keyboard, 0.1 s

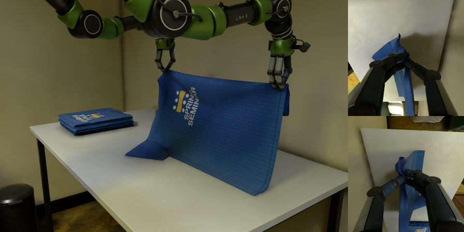R 330 145 984, -1 100 -1, -74 -1 -68, 0, tips 0 -10 145, 12 5 146, -12 7 146. L -40 145 1507, -1 100 0, 90 1 45, 0, tips 0 5 145, 12 -8 147, -12 -10 146. Base. Camera 475, 0 24 97, 100 1 0

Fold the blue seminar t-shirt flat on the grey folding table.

-
